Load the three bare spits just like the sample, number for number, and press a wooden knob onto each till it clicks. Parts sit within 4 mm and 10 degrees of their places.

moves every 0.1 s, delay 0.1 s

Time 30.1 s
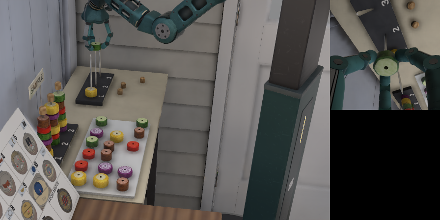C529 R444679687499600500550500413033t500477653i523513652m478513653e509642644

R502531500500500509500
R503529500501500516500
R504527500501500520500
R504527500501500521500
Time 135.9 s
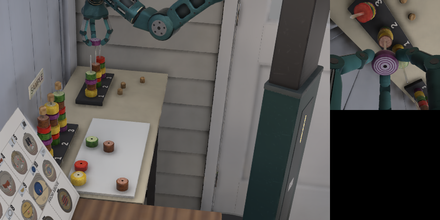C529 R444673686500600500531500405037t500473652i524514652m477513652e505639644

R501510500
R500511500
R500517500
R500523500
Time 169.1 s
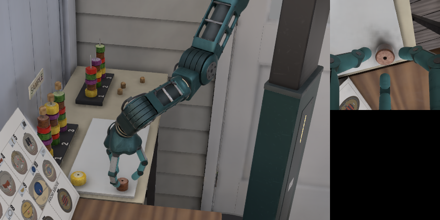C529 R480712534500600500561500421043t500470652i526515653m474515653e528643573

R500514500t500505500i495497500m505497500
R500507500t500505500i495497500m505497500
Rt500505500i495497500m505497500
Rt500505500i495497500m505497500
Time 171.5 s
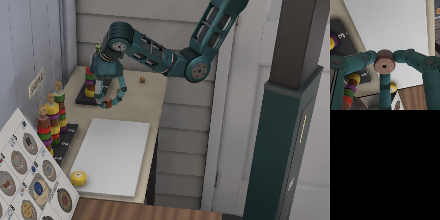C529 R462682597500600500561500421027t500478652i519511652m481511652e526655605

R486488553
R486488553
R485489553
R485489554
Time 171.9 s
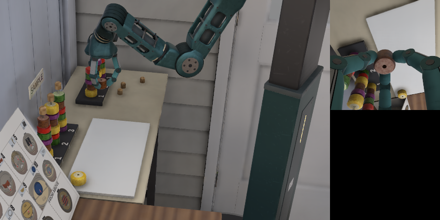C529 R456677619500600500562500421027t500478652i519511652m481511652e522654613

R485490554
R486491554
R486492554
R486492553
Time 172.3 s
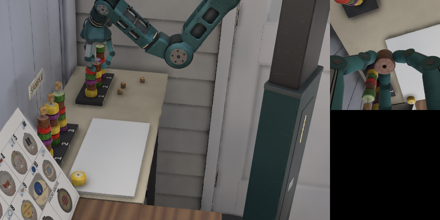C529 R449673642500600500561499421027t500478652i519511652m481511652e515651623

R486493553
R486495551
R489497542
R492498530i494495497m506496498
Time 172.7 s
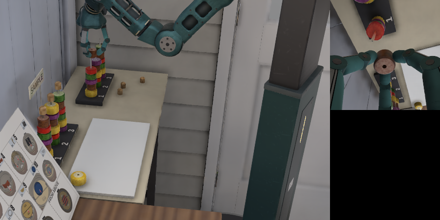C529 R443671662500600500561499421027t500478652i519511652m481511652e509645633

R496499515
hold
Ri494495497
Ri494495497m506496497
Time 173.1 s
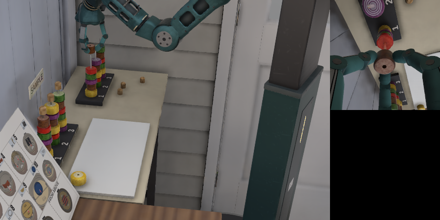C529 R442671666500600500561500421027t500478652i519511652m481511653e509644635

R500500500i494495497m506496497
R500504501i494495497m506496497
R501508501i494495497m506496497
R501511500i494495497m506496497
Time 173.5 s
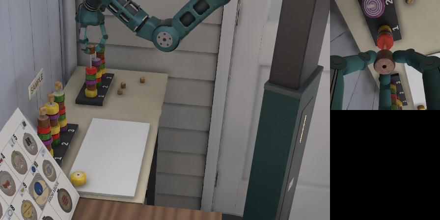C529 R442673666500600500561500421027t500477652i519511652m481511652e509645635

R501513500i494495497m506496497
R500521500i494495497
R500527500i495495497
R500525500i495495497m505496498
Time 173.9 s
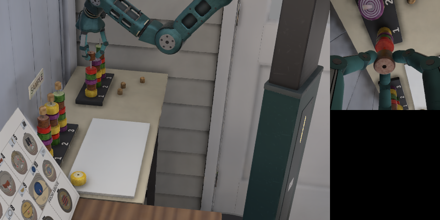C529 R442681666500600500561500421027t500477652i519511652m481511652e512647634

R500518500i495495497m505495497
R500510500i495495498m505495498
Ri495495498m505495498
Ri495495498m505495498
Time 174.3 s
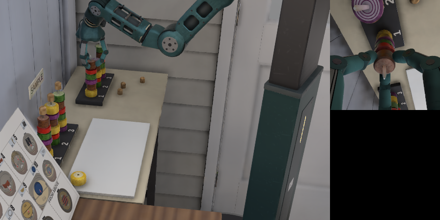C529 R442686666500600500561500421027t500478652i519511652m481511652e513648634

Ri494495497m506495497
Rt500504499i496496498m504496498
R500500500t500501499i499499499m501499499
R500501500t500499500i501500500m499500500
R500500500t500499500i501501500m499501500
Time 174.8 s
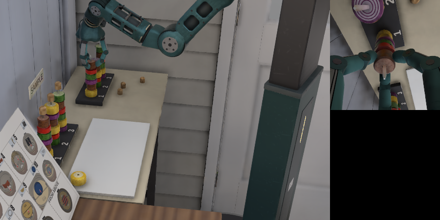C529 R442686666500600500561500421029t500477652i520511652m481511652e513648634

R500497501t500498500i502501500m498501500
R500487501t500498500i502501500m498501500
R500477497500499500500t500494500i505503500m494503500
R501474482500497500500t500489500i510506500m490506500
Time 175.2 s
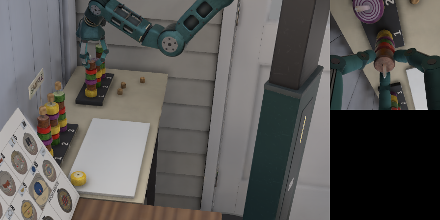C529 R442683666500600500561500421033t500474652i522513652m478512653e512647634

R503479465500495500500t500489500i510506500m490506500
R505489452500493499500
R505497445500492499500
R505502443500490500500
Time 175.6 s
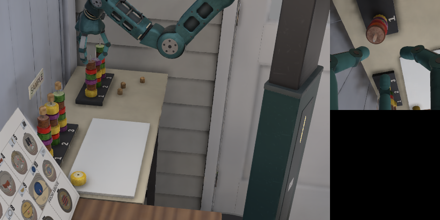C529 R444675651500600500568500426057t500463652i532518652m468518653e514649626

R505505443500489500500
R505508444499489499500
R504510444499489499500
R504511444499488500500
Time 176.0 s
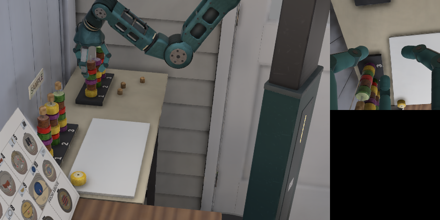C529 R446678627500600500578500438058t500463652i532519652m468519653e518652617

R503512444500487500500
R503513445500486500500
R503514445499486500500
R503515445499486500500
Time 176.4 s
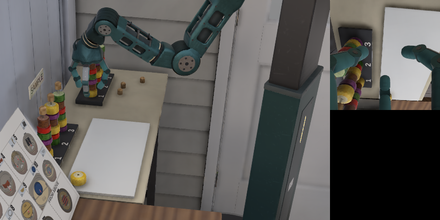C529 R448683604500600501589500454058t500463652i532519652m468519653e522654609

R503516445499487500500
R502516446499487500500
R501517446499487500500
R501518446499488500500
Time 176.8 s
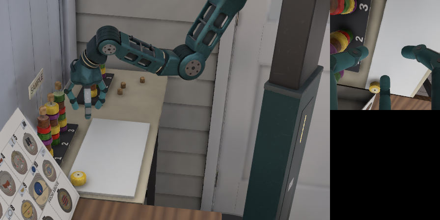C529 R449690581500600501596500472058t500463652i532519652m468519653e523653601

R501519446500488500500
R500520447500489501500
R499521448499490501500
R498523449499491500500
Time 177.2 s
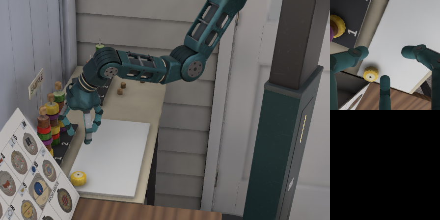C529 R450698559500600501599500488058t500463652i532519652m468519653e521649591

R497523452499492500500
R497520461499494500500
R497516473499496501500
R498508486
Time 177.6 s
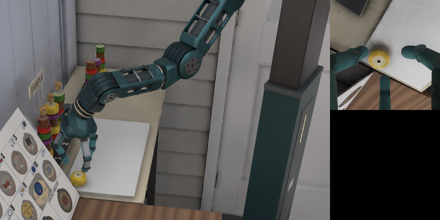C529 R449707540501600501600499499058t500463652i532519652m468519653e516641581

hold
hold
hold
hold
